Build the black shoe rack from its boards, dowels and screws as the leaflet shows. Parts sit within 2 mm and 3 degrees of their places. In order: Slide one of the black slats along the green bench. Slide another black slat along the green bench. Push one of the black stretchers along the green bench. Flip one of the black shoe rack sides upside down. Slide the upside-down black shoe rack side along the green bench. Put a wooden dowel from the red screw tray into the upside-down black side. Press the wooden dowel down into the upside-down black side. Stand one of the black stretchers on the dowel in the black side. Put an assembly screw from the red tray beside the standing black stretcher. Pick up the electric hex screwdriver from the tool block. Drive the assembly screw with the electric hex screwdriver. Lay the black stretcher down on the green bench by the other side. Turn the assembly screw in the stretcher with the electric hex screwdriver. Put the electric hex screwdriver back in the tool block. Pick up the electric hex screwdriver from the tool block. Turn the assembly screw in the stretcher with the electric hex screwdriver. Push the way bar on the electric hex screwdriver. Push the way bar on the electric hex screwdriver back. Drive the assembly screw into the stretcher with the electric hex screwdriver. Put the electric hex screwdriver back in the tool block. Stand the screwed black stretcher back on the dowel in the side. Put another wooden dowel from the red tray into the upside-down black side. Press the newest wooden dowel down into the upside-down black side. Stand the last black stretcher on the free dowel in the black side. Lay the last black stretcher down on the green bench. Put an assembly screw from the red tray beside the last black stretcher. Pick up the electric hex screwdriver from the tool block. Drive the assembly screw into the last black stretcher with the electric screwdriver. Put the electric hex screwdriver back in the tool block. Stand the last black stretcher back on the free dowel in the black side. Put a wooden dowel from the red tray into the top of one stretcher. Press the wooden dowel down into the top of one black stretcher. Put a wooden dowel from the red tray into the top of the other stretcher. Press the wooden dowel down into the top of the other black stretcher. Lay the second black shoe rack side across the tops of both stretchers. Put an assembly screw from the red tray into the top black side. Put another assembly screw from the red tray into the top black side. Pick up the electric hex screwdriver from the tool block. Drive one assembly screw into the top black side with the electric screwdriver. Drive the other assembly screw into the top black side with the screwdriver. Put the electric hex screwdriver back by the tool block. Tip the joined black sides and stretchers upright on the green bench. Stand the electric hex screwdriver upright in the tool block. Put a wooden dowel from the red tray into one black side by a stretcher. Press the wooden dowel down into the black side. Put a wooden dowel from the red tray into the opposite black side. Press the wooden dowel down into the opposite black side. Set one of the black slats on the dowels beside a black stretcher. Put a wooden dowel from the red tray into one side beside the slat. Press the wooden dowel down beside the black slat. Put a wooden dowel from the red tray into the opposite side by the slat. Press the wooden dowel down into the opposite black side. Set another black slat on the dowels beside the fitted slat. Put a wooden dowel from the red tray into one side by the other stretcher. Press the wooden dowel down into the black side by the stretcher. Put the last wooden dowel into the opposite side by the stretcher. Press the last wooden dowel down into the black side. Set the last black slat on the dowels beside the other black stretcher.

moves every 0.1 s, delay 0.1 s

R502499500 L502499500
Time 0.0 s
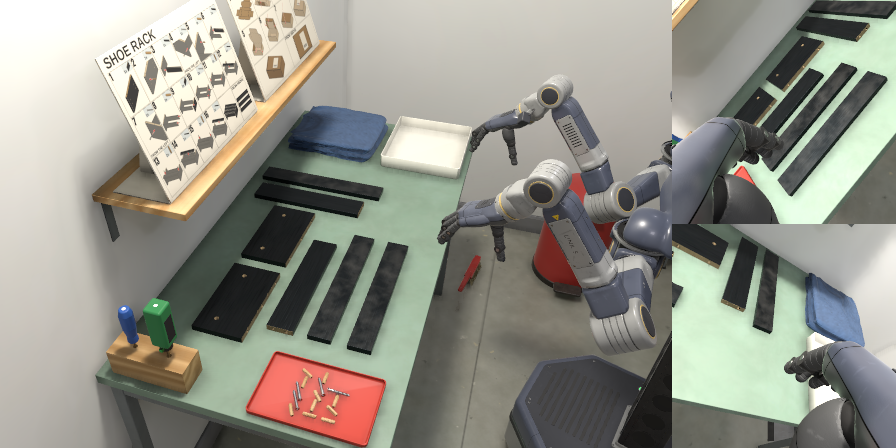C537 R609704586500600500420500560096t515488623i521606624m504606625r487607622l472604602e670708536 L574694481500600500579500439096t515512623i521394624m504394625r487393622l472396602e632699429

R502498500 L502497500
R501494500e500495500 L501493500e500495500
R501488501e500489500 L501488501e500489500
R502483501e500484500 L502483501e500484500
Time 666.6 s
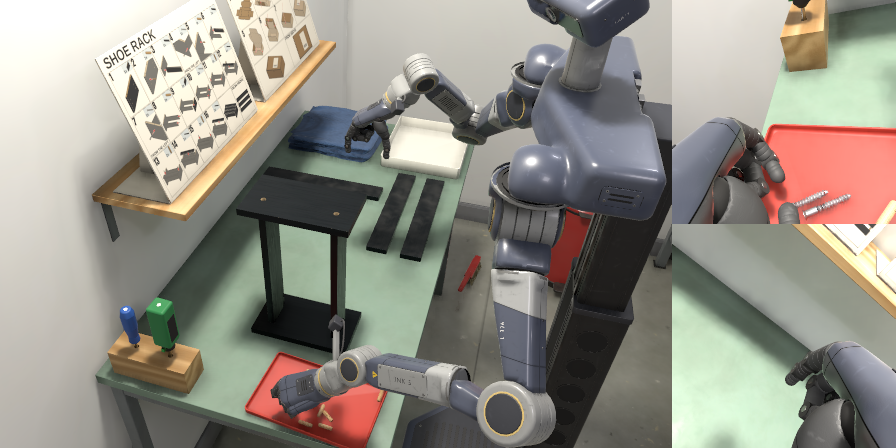C537 R523686562501600499405501531055t515499624i515594625m506544574r490541566l479539560e594685592 L482763439494593536599500516009t517472605i518439606m506456573r491460565l479461559e569689378

L501501499t500500501l500500501
hold
Li500499500
hold
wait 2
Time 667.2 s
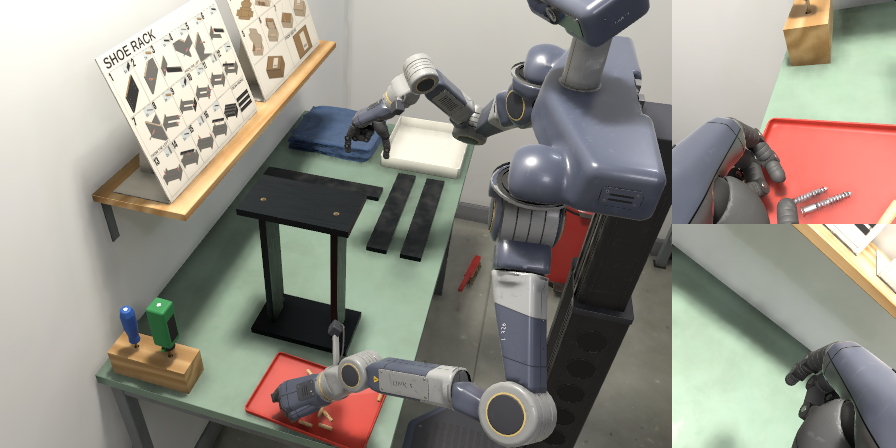C537 R523686562501600499405501531055t515499624i515594625m506544574r490541566l479539560e594685592 L482765439493593537598500518007t517468606i518437608m506456574r491460566l478461560e570690379

L500499500
hold
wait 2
L501503500
L501506500
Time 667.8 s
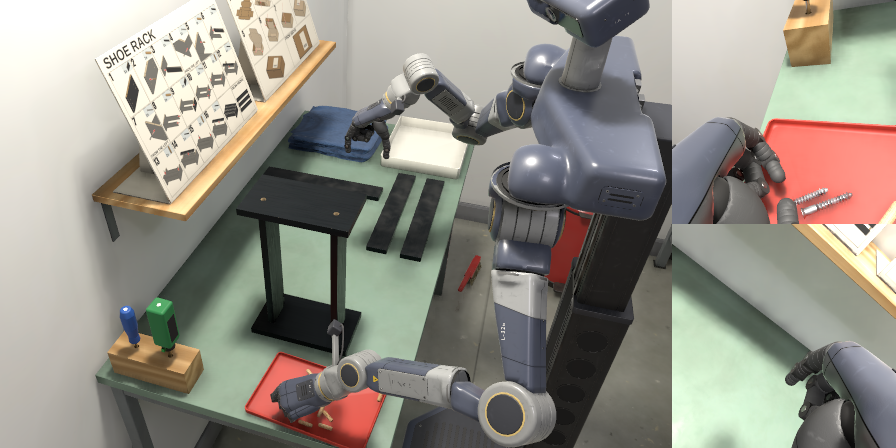C537 R523686562501600499405501531055t515499624i515594625m506544574r490541566l479539560e594685592 L482765439493593537598500518007t517468606i518437608m506456574r491460566l478461560e570690379

L502510500
L502512500499499500500
L501511499
L501510499
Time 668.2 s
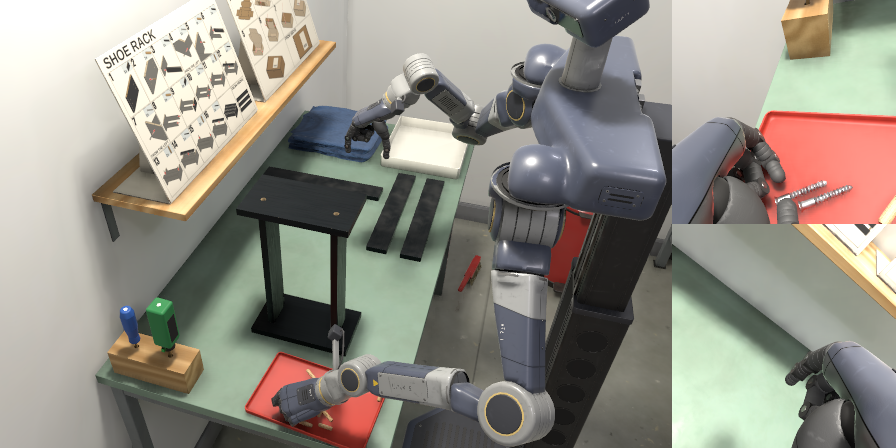C537 R523686562501600499405501531055t515499624i515594625m506544574r490541566l479539560e594685592 L482769439493593537598500518007t517469606i518437608m506456574r491460566l479461560e570692382

L501507500
L501503500
L501501500
Lr499500500
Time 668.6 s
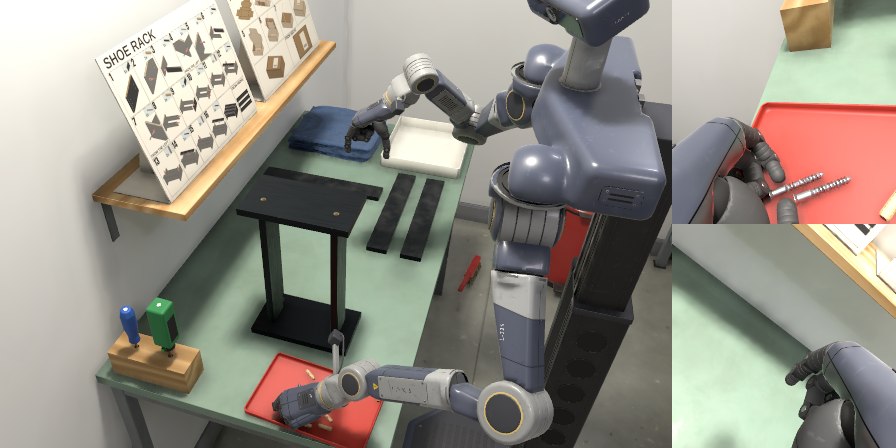C537 R523686562501600499405501531055t515499624i515594625m506544574r490541566l479539560e594685592 L482772439493593536598500518007t517468606i518438608m506456574r491460566l479461560e571694383

Lt500500501
hold
hold
Li500501500
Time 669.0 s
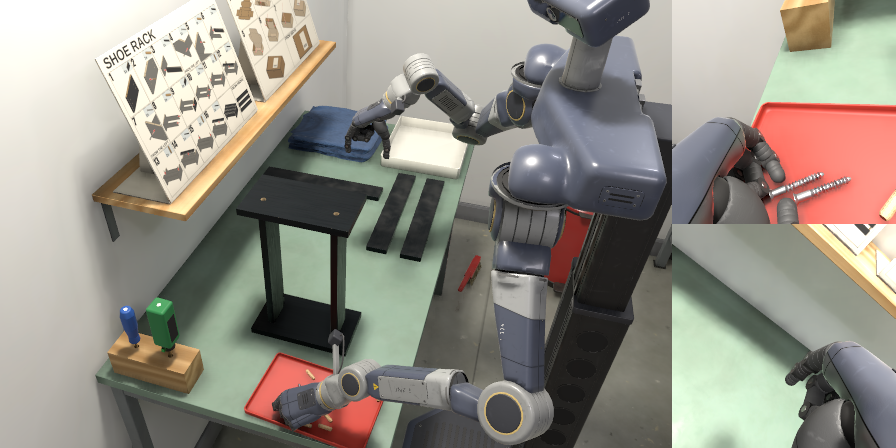C537 R523686562501600498405501531055t515499624i515594625m506544574r490541566l479539560e594685592 L482772439493593536598500519006t518468606i518438608m506456574r490460566l478461560e571694383

Lt500496500i500505500
L501500500
Lt500496500i501505500
Li501505500
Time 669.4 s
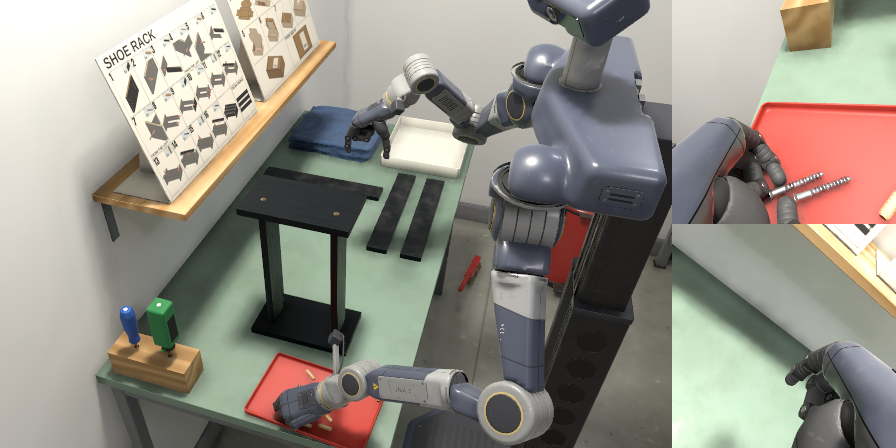C537 R523686562501600498405501531055t515499624i515594625m506544574r490541566l479539560e594685592 L482772439493593536598500519002t518466606i518441608m506456574r490460566l478461560e571694383

Li501505500
Lt499503500i500505500
Lt500502500i500500499
Lt500499498i500501498m500500498r500499498l501500499
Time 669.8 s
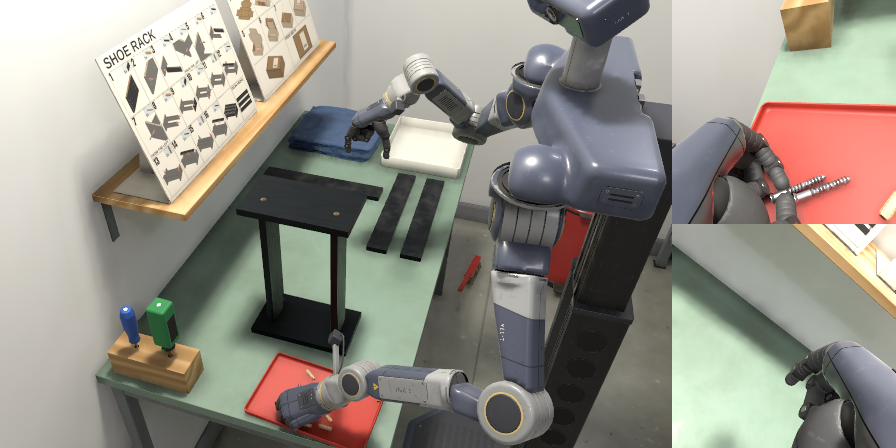C537 R523686562501600498405502531055t515499624i515594625m506544574r490541566l479539560e594685592 L482772439493593536598500519000t518464606i519446608m506456574r490460566l478461560e571694383

Lt501495498i501503497m500500497r501500497l501500497
Lt500495498i500504498m500500497
Lt500498500i500502500m500500497r500500497l501500497
Lt500499500i500501500m500500497r500500497l500500498
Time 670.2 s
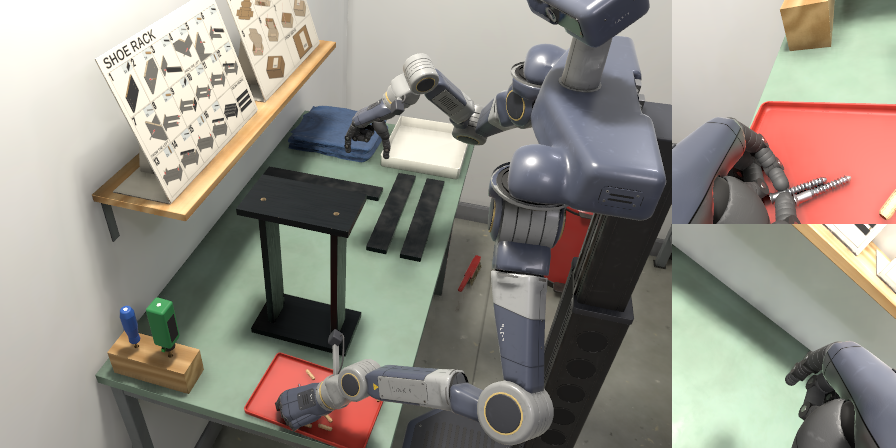C537 R523686562501600499405502531055t515499624i515594625m506544574r490541566l479539560e594685592 L482773439493593536598500518000t518464605i519447606m506456572r490460564l479461557e571694383

L501500500m500500497l500500498
Li500502500m500500497r500499498l500499499
Ll500499499
hold
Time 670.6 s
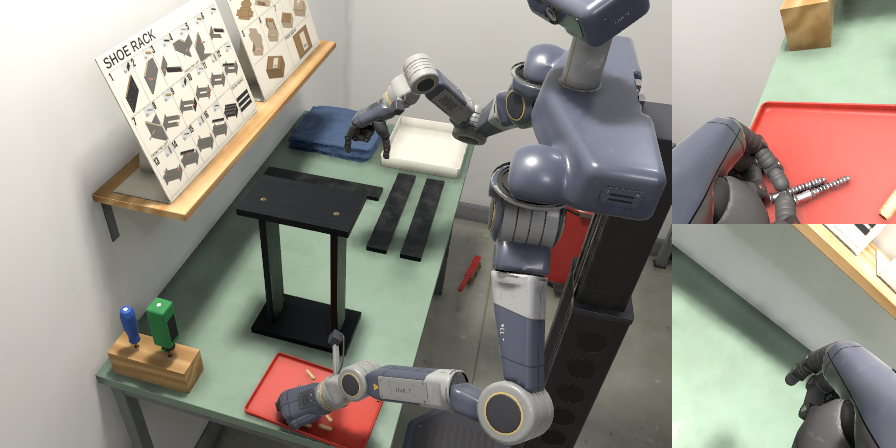C537 R523686562501600499405501531055t515499624i515594625m506544574r490541566l479539560e594685592 L482772439493593536598500519000t518464605i519447607m506456568r491460561l479461555e571694383

L501501500
Lt500497499i500502499r499499499
Lm500500499l500500499
Lt500496499i501503498m500499498r500499498l500499498
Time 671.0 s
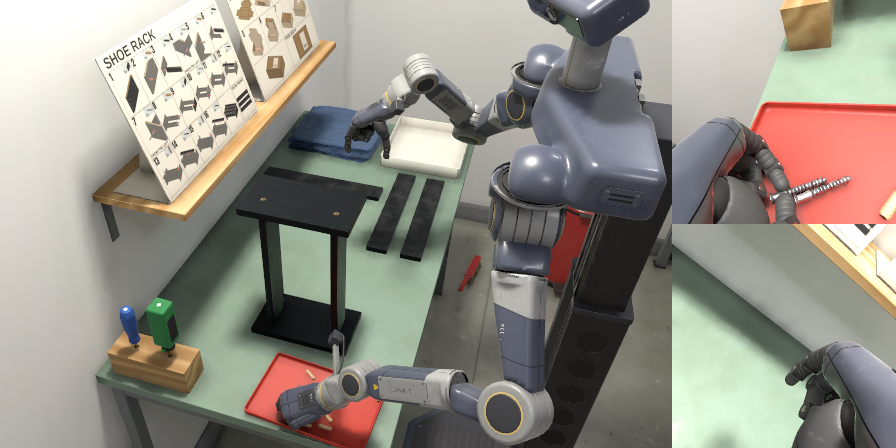C537 R523686562501600499405501531055t515499624i515594625m506544574r490541566l479539560e594685592 L482772439493593536598500519000t518464605i519448607m506456567r490459560l479460554e571694383

Lm500500498
Lt500498499i500502499m500500499l501500500
Lt500501500i499500500m500501501r500500501l500501501
Lt500502500i500498500m500500502
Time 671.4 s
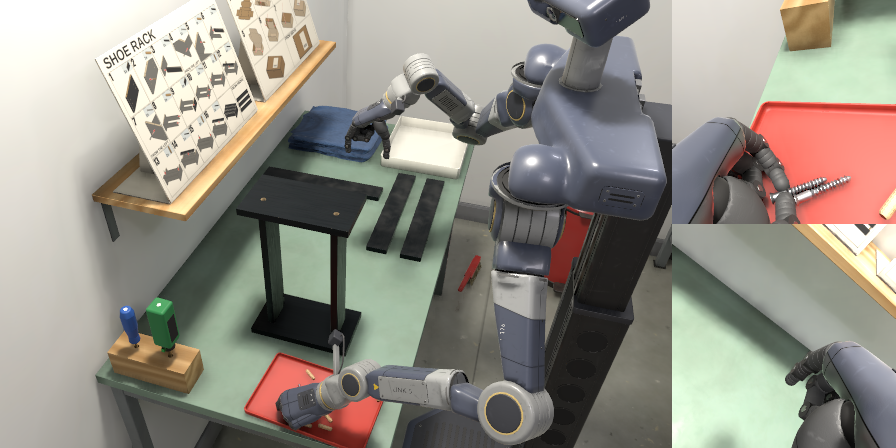C537 R523686562501600498405501531055t515499624i515594625m506544574r490541566l479539560e594685592 L482772439493593536598500519000t518464605i519447607m507456565r490458558l479459553e571694383

Lt500504501i500497500l500500501
Lt500505502i499496500
Lt500507502i499491501m500500502r500500502l500500502
Lt499507502i498491501m500501504l501501503
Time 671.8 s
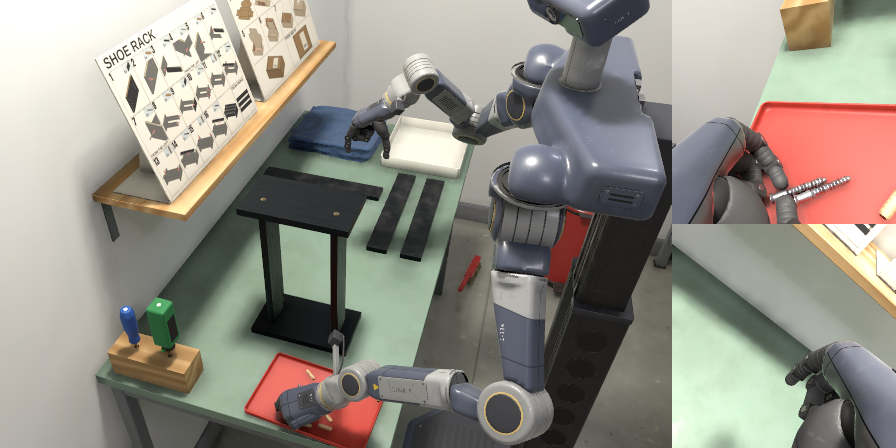C537 R523686562501600498405502531055t515499624i515594625m506544574r490541566l479539560e594685592 L482773439493593536598500519002t518467605i519444607m507456567r490458559l478460554e571694383

Lt499506501i499493501m500501505l501502503
Lt499505501i499496501m500500505r500500502l501501503
Lt499500501i500499501m500500504r500501505l500500503
L501497499t499499500i500502500m500500502r500501504
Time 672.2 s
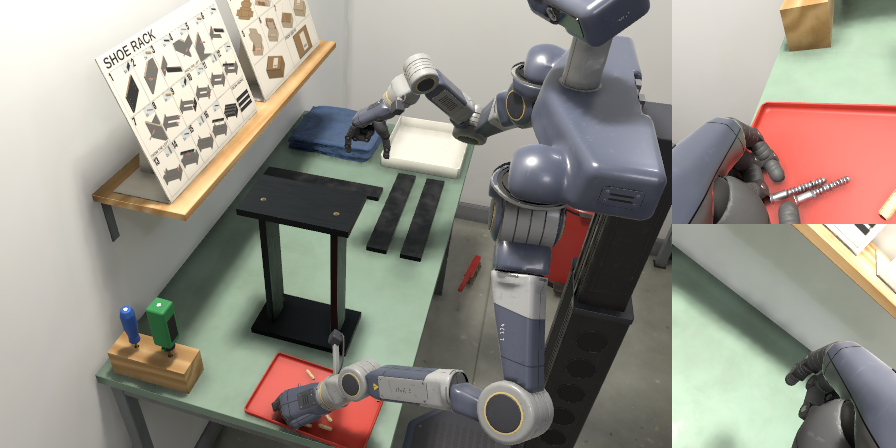C537 R523686562501600498405501531055t515499624i515594625m506544574r490541566l479539560e594685592 L482772439493593536598500518011t518472606i518436607m507457573r490459562l479461558e571694383

L501491499t500496499i501505499m500500498r500501500l500499499
L500484500t500495498i501506498m500500497r500500497l501500497
L501480500t501495498m500500497l501500497
L501481500t500500501i499497501m500500502r500500502l500500502
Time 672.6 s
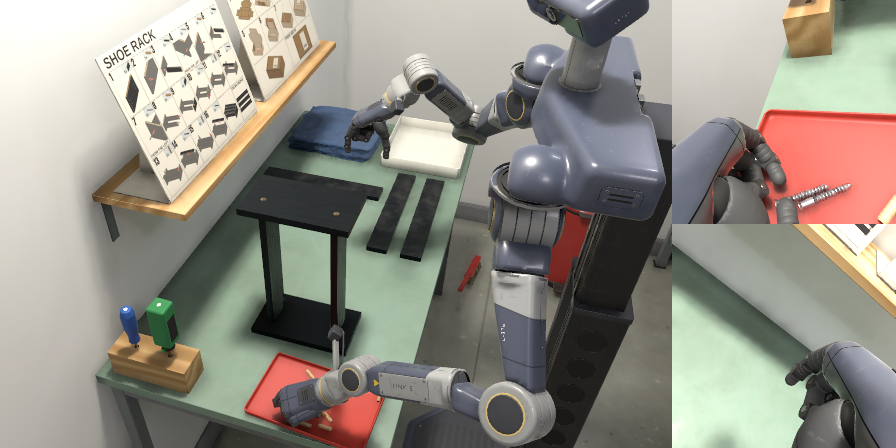C537 R522687562501600498405502531055t515499624i515594625m506544574r490541566l479539560e594685592 L482768439493593536598500518004t518468605i519441606m507457571r490459563l479461557e571693382

L501486500r500500502l500500502
L501492500
Lr500500501l500500501
hold
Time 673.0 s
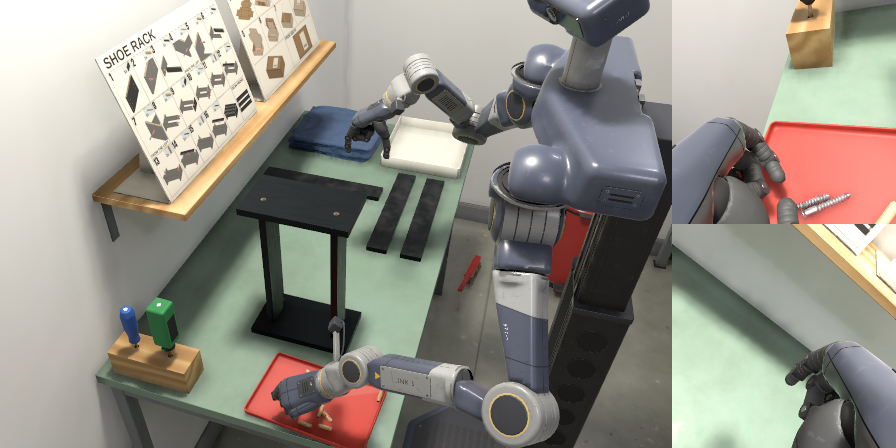C537 R523686562501600499405501531055t515499624i515594625m506544574r490541566l479539560e594685592 L482763439493593536598500519006t518468606i518438608m507457574r490460565l479461559e571690379

hold
L501504500
L501508500501500500500
hold
hold
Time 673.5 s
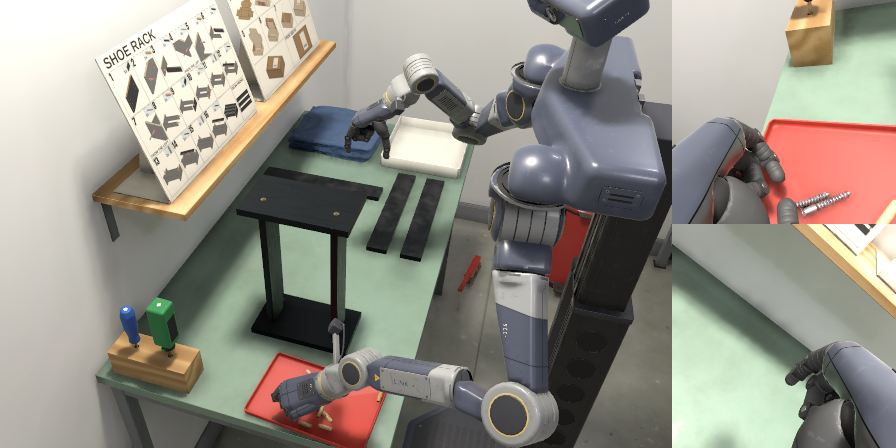C537 R523686562501600499405501531055t515499624i515594625m506544574r490541566l479539560e594685592 L482765439493593537598500519006t518468606i518438608m507457574r490460566l479461559e571691380

hold
L501503500
L501507500500501501500
L501510500500502501500
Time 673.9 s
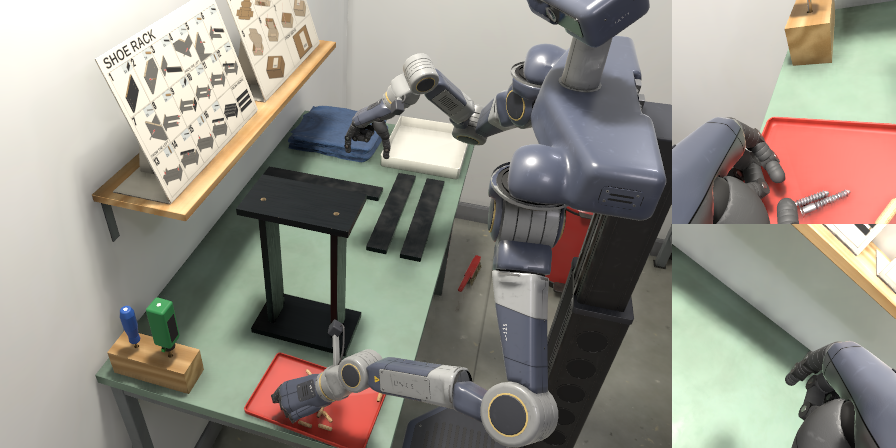C537 R523686562501600499405501531055t515499624i515594625m506544574r490541566l479539560e594685592 L482766439493593537598500519006t517468606i518438608m507457574r490460566l479461559e571691380

L502512499499502500500
L502511500499502500500
L502509500500502500500
L501506501
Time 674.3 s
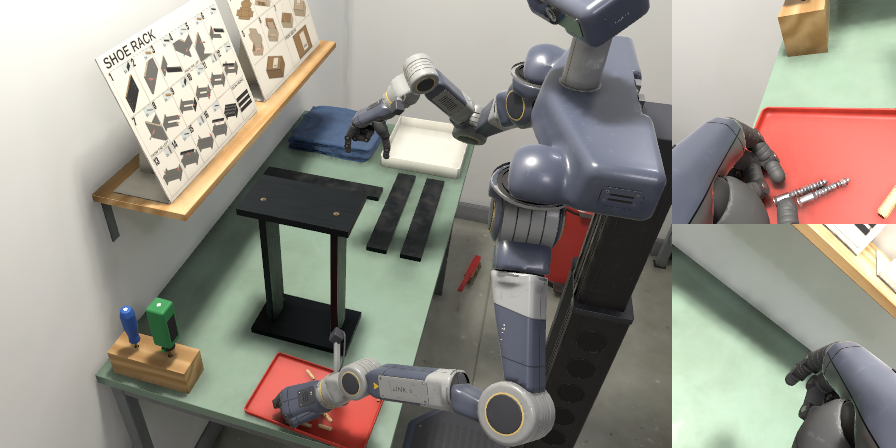C537 R523686562501600499405501531055t515499624i515594625m506544574r490541566l479539560e594685592 L482771439494593537599500516006t517468606i518438608m507457574r490460566l479461559e570692381

L501504500
hold
hold
hold
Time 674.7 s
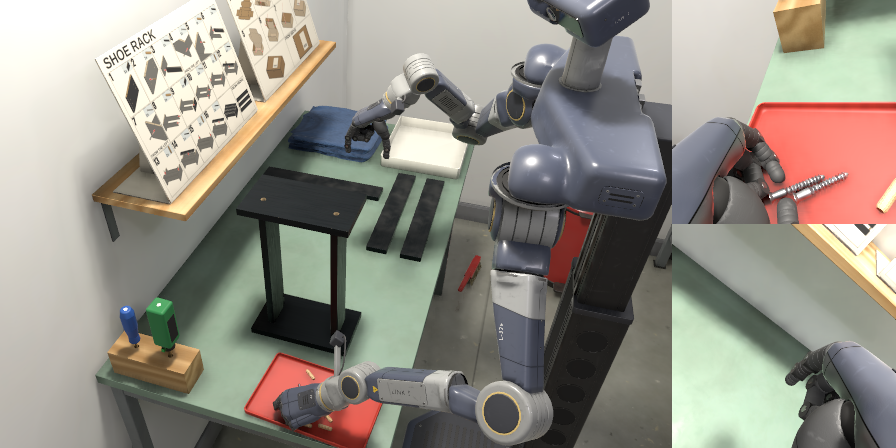C537 R523686562501600499405501531055t515499624i515594625m506544574r490541566l479539560e594685592 L482772439494593537599500514006t518468606i518438608m507457574r490460566l479461559e570693382

Lt500496500i501505500
hold
L501500499
Li500505500
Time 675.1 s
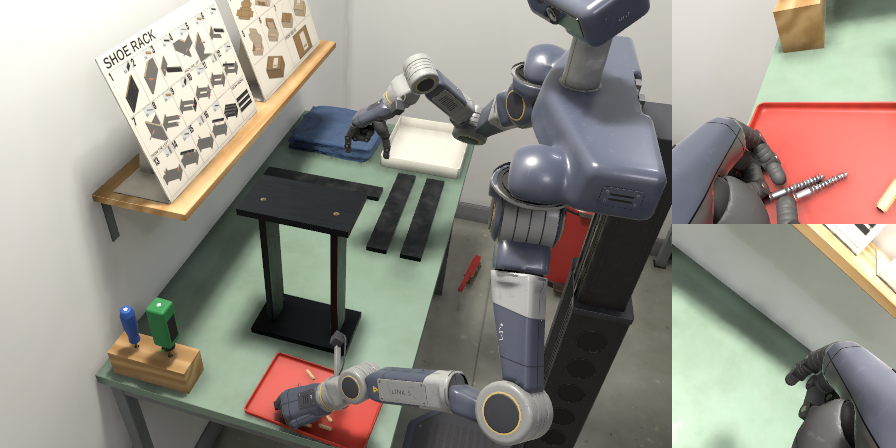C537 R523686562501600498405501531055t515499624i515594625m506544574r490541566l479539560e594685592 L482772439494593537599500514002t518466606i519441608m507457574r490460566l479461559e570693382

Lt500499501
Lt499499501i500504501
L501500500t500498500i501504500
Lt500501499i500501499
